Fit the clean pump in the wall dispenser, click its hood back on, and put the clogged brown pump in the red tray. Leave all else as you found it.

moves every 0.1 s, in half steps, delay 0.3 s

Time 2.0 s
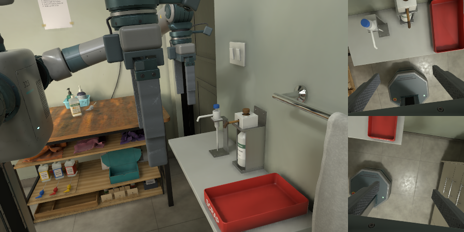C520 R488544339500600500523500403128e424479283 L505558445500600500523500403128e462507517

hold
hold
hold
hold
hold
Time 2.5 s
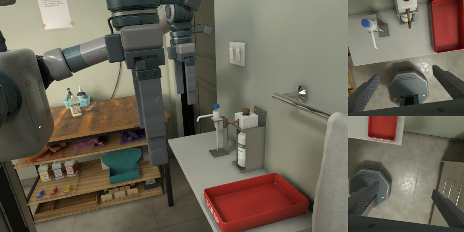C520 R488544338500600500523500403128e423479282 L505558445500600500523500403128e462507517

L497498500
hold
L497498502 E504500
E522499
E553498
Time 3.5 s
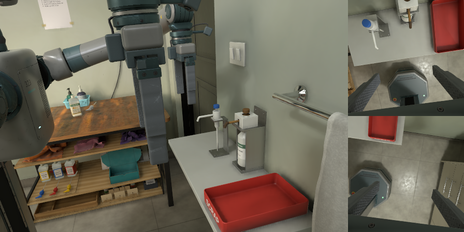C520 R488544339500600500523500403128e424479283 L505558446500600500523500403128e462507517

E585498
hold
hold
hold
hold
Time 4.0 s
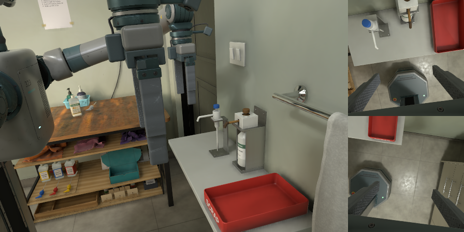C520 R488544339500600500523500403128e424479283 L505558446500600500523500403128e462507517

hold
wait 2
L508502502501500496460
L522506503502500492460
L550512507503500486478
L574520509504500480500
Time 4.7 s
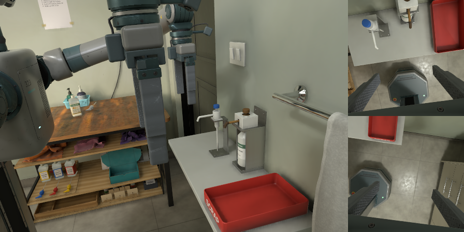C520 R488544338500600500523500403128e424479282 L505558446500600500523500403123e462507517

L602528511506500473500
L620534513508500467500
L632536516508498463500
L632536516508498463500
L622530515508500465500
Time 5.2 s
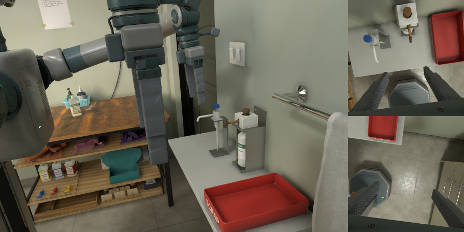C520 R488544338500600500523500403128e424479283 L520563447513599504524500403085e463509513

L604524513507500469500
L575516511505500477500
L550510507502500484500
L524504503
L509502504501500494500
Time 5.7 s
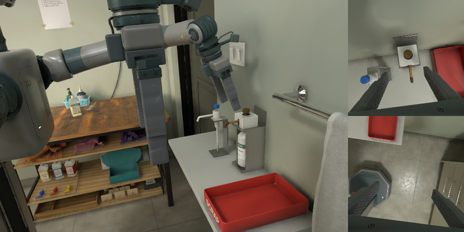C520 R488544338500600500523500403128e424479283 L547570450536593510524501403085e466514506

hold
L498498502
hold
hold
hold
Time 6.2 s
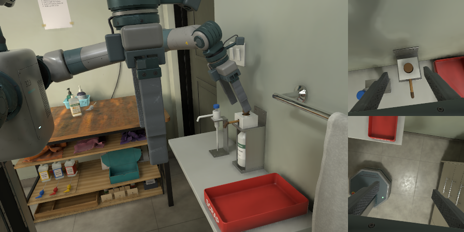C520 R488544338500600500523500403128e424479282 L552571450541590511524500403085e466515506

L495496503
hold
L495496503
L495496503
hold
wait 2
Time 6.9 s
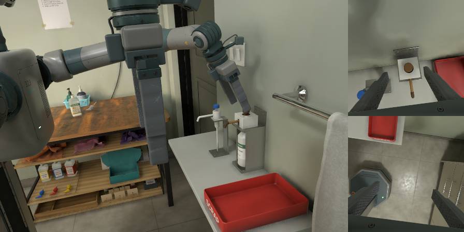C520 R488544338500600500523500403128e424479283 L552571450541590511524500403085e466514506

L504510501498500500491
L511522498
L519542498
L525552498500500500500
L525554499
L520548501
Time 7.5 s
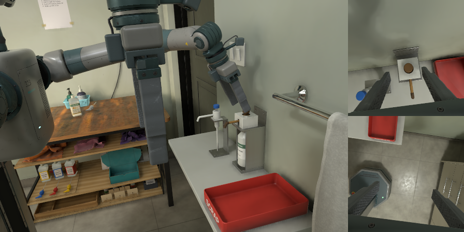C520 R488544339500600500523500403128e424479283 L553573450541591510524500403076e466517505

L514534503
L509524504
hold
hold
hold
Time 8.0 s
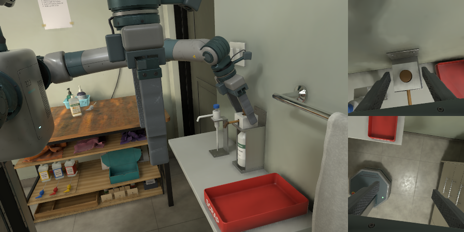C520 R488544338500600500523500403128e424479282 L558584450541591510524500403076e468523501

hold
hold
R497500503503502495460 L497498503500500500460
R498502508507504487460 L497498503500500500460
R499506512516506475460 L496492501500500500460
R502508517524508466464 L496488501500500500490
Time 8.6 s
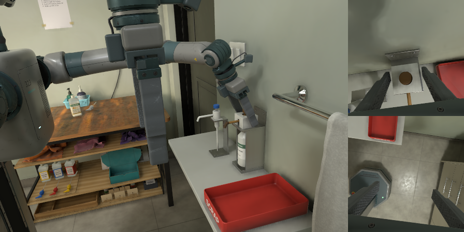C520 R488544338500600500523500403128e423480282 L559585450541591510524500403073e468523501

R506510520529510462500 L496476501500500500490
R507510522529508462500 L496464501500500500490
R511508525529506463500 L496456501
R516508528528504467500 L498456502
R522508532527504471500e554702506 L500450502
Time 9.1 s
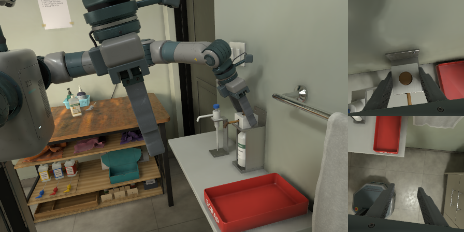C520 R489546342525595517519512403056e417504270 L559582450541591510524500403057e468521501

R525510532527502471500e543682520 L497444503
R537514545532502468500 L489436512
R551518563539500464500 L475432521501502496500
R567520585538498468500 L449446542499504494500
R574522597532498475500 L426470563500508490500
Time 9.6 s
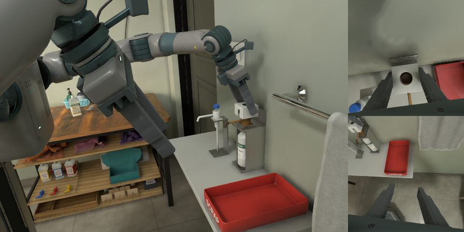C520 R494548347545583534521527406056e426547270 L559573450541591510524500403057e467515500

R570518600522498484500e543540534 L410488582500510490500
R560516596512500491500e558520536 L402496590500512490500
R556516589505504495500e574512544 L400498590500512490500
R554520588500506498500e591520560 L403500593501512488500
R556522597498510500500e612530585 L408502596503512488500
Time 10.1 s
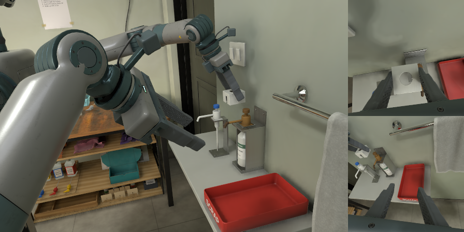C520 R509553366559562552528544415056e434566279 L546564462548587509519499402057e459510526

R560524608494512501500e626526604 L413504603503512488500
R559524618489516502500e633518627 L418504607501512488500
R558524622485518503500e633512645 L422504609501512488500
R556524625481522502500e627508662 L422504609501514486500
R554526625479524503500e617490664 L424504608501514486500
